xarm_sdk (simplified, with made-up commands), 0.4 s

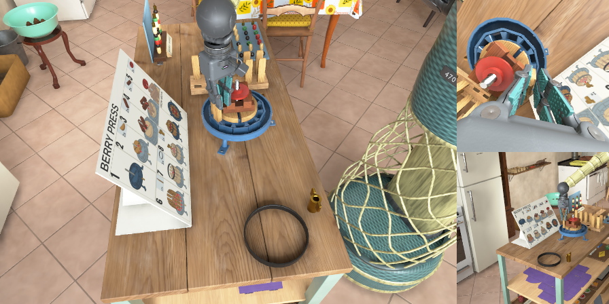R 729 -214 169, -1 -1 -100, 95 31 -1, 15. Base. Camera 908 414 726, -19 -61 -77, -95 32 -1
arm.set_servo_cartesian([728.8, -214.0, 169.5, -179.5, 0.5, 107.8])
arm.set_gripper_position(114)
base.move(0.0, 0.0, 0.0)

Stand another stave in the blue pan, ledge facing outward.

arm.set_servo_cartesian([728.1, -215.3, 182.8, -179.5, 0.1, 107.3])
